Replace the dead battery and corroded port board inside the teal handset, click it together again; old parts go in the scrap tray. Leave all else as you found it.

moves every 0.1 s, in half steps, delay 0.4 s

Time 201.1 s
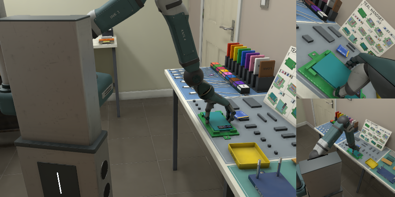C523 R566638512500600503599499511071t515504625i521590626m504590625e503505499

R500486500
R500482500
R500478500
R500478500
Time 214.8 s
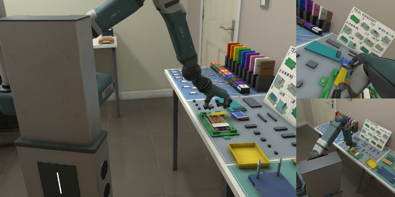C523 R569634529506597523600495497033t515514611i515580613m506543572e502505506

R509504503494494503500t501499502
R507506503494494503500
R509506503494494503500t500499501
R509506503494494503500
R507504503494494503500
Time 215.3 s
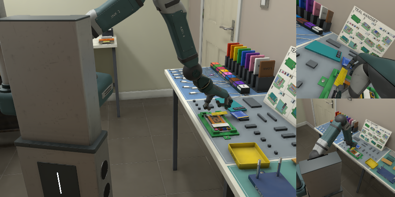C523 R570634530504598522600496498038t515511613i515584616m506543574e502505506

R504504501494494503500
hold
R502502500
R502504500
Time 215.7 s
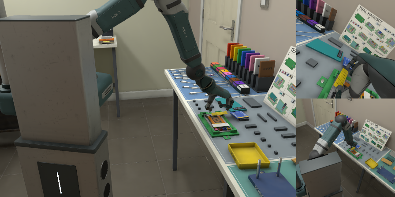C523 R572635530501598518600498502039t515510615i515584616m506543574e503506506

R502508500
R500510500
R500510500
R498508500
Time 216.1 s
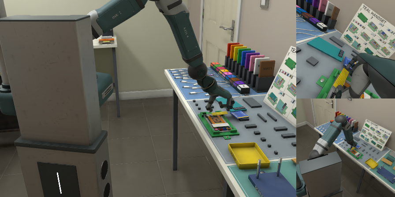C523 R572636530500599515600500505039t515510615i515584616m506543574e503507506

hold
hold
hold
R500502500t500502500i500499500
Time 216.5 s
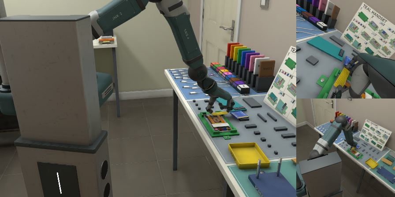C523 R573638530500599515600499505039t515510615i515584616m506543574e504509507

R500504500t500506500i500495500m500500499
R500504500t500502500i500498500m500501500
R500504500t500505499i500495499m500500499
Rt500506499m500500497
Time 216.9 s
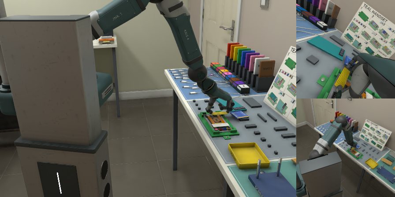C523 R572638530500599515600499505039t515510615i515584616m506543574e504509507

R500504500t500507499i500494499
Ri501493499m500500497
Rt500509499m500500497
Ri501492499m500500497
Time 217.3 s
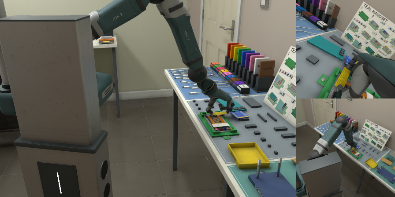C523 R572639530500599515600499505037t515511614i515583616m506544573e505509507

R500502500500500500500t501511498i501492499m500500497
Ri501491499m500500497
R500502500i501492499m500500497
R500500500m500500497
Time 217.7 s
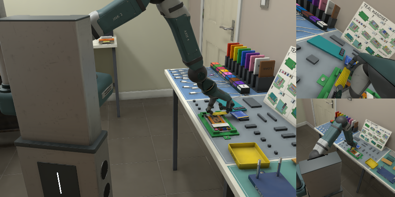C523 R572639530500599515600499505037t515511614i515582615m506544569e505509507

R500498502t500509498
R500496502m500501498
R500494500
R500494500t500501499i500500499
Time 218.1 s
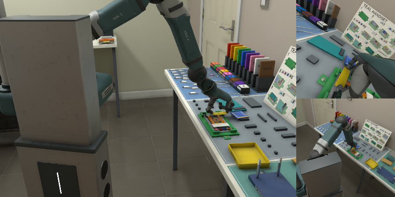C523 R572639530500599515600499505036t515511614i516581615m506544566e505509507

Rt500499500
Rt500492499i499508498m500499511
Ri499507499
hold
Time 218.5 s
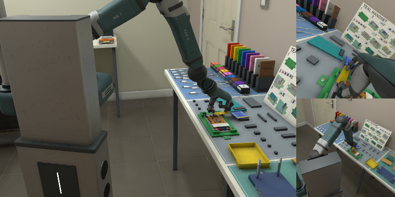C523 R572638530500599515600499505024t515520612i516574614m506545563e504509507

R500498500
R500494500
R500490500t500499503i500502503
R504492499
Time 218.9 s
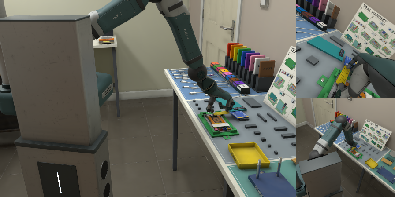C523 R572638530500599515600499505033t515513611i516580612m506543573e504508507

R506496501498498500500t500499502
R508500501t500499502
R506500501498498502500t500499501
R506500501498498502500
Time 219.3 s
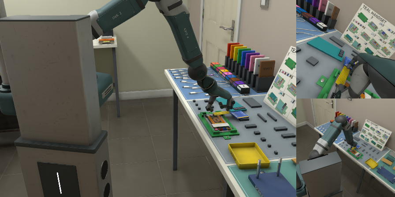C523 R572636530500599515600499505037t515511612i515582614m506544574e504508507

R506500501498498502500
R506504501498498500500
R502508500
R500510500
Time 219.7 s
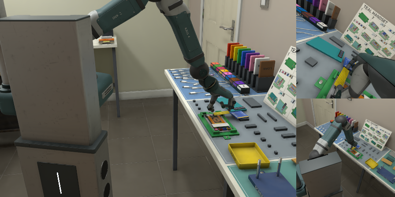C523 R574636530499599514600500506038t516510615i515583615m506544574e504508507

R500510500
hold
R500502500
hold
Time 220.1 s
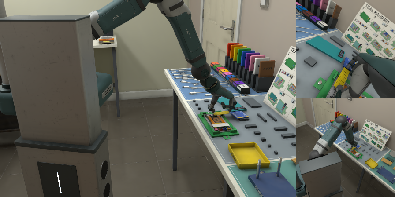C523 R575637530498599513600501508038t516510615i515583615m506544574e504509507

hold
R500502500t500502500i500499500
Rt500505499i500495499m500500499
R500502500m500500497
hold
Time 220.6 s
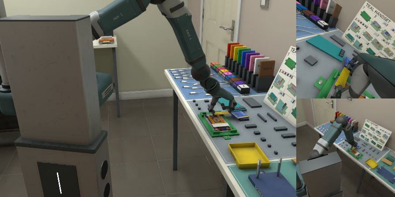C523 R575638530498599513600501508038t516510615i515583615m506544574e505510507

Rt500505499i501495499m500500497
Rt500506499m500500497
Rt500507499i501494499m500500497
Rm500500497
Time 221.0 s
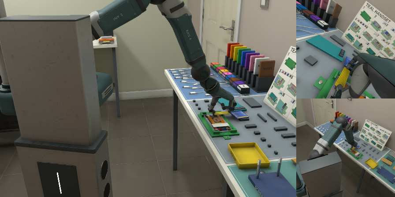C523 R575638530498599513600501508036t516511614i515582615m506544572e505510507

Rm500500497
R500500500t500506499m500500497
Ri500495499m500500497
R500498500m500500497
R500496500m500501498
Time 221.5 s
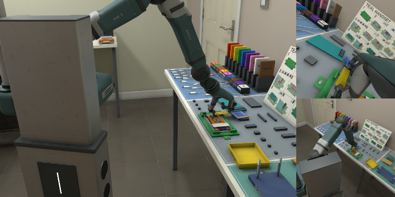C523 R575638530498599513600501507036t516512614i516581614m506544568e505510507

R500494500t500505499m500501498
Rt500497499i500503499m500500510
R500496500m500499511
R500496500
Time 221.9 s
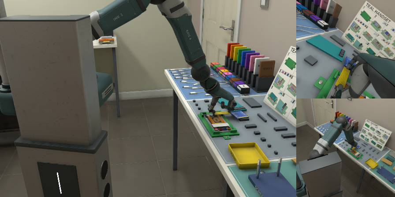C523 R575638530498599513600501507036t516512613i515581614m506544565e505510507

hold
hold
hold
R500494500
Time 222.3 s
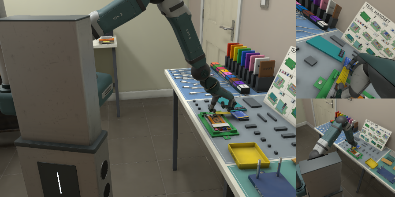C523 R575637530498599513600501507033t516514612i515580613m506543571e505509507

R500488500t500498503i500505506
R504488501t500496506i500505507
R506496501
R510500500500500498500
R510502500
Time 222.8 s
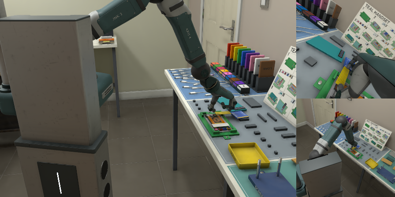C523 R575637530498599513600501507035t516512612i515581613m506544574e504509507

R506504501t500499501
R502508500t499499501
R500510500
R500510500
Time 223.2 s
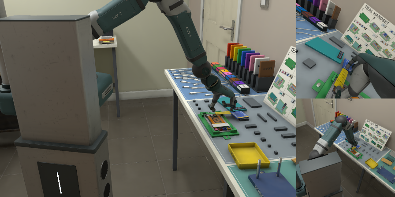C523 R576635530499599513600500508042t516508618i515586620m506544574e504508506

hold
R500504500
hold
hold
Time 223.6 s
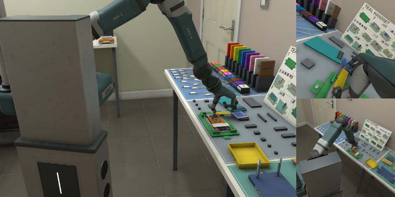C523 R577637530499599513600500508042t515507619i515586620m506544574e505510507

hold
hold
R498504500t500502497i500497495
R496506501t500503498i500498500
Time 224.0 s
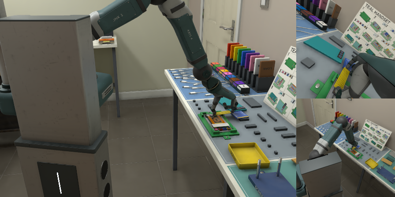C523 R577638531499599513600500508043t515507619i515586620m506544574e505510507

R498506500t500509499i500492499m500500498
Rt501513498i501488499m500500497
Rt501513498i501487497m500500497
Rm500500497
Ri501492499m500500497
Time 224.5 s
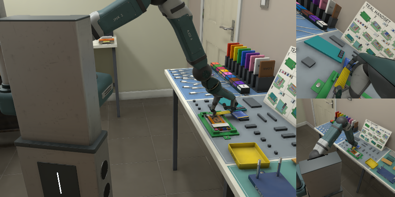C523 R576638531499599513600500508039t515509617i515584618m506544574e505511507

Rt500510498i500494499m500500497
Ri500495499m500500497
Rt500509498m500500497
Rt500508499i501496499m500500497
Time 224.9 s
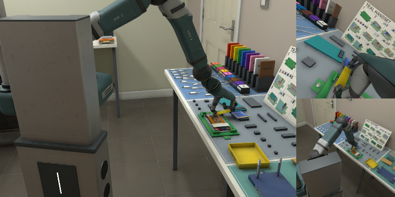C523 R577638531499599513600500508034t516512617i516578617m506544570e505511507

Rm500500497
Rt500507500i501497500m500500497
Rt500506499m500501498
Ri500498500m500501498
hold
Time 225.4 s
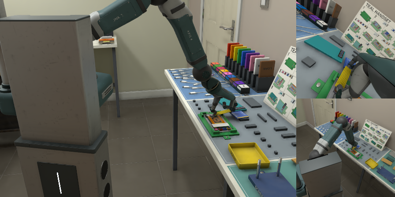C523 R577639531499599513600500508035t515512616i515579616m506544566e505511507

Rt500505499
hold
hold
hold
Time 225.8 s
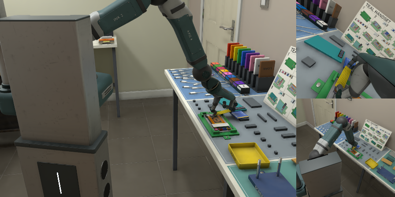C523 R577639531499599513600500508035t515512616i516580616m506545563e505511507

Rt500504499i500498499
hold
R500500500
R500496500
R500494500t500503499m500500501
R500492500i500498500
R498492500m500500502
